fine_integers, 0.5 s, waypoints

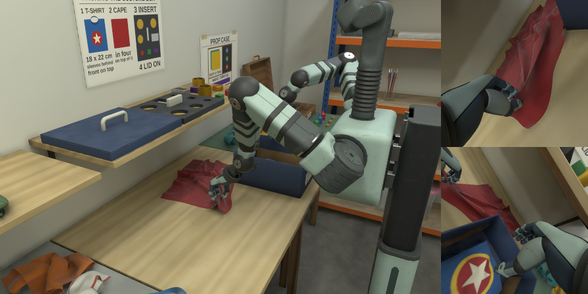R 445 -216 192, 0 0 -100, 97 26 0, 65, tips 13 1 104, 18 78 105, 3 78 105, -11 79 102. L 472 72 44, 0 0 -100, -100 9 0, 0, tips 14 -37 102, 18 -49 104, 3 -49 104, -11 -45 102. Base. Camera -39 1008 693, 44 -81 -39, -88 -48 0
44523,-21612,19201,-19149,-24892,-7,6485,1264,60,10418,1786,7808,10508,300,7804,10518,-1067,7851,10221,47247,7234,4393,21129,-23210,-23,0,1381,-3728,10202,1759,-4922,10449,318,-4864,10405,-1065,-4530,10239,0,0,0

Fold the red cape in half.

44524,-21617,19193,-19154,-24891,-4,6505,1270,58,10419,1782,7829,10506,304,7824,10518,-1059,7800,10210,44625,13833,4560,20250,-23941,-81,0,1427,-4497,9857,1690,-4187,10187,348,-4660,10301,-1066,-4565,10239,1,-3,1
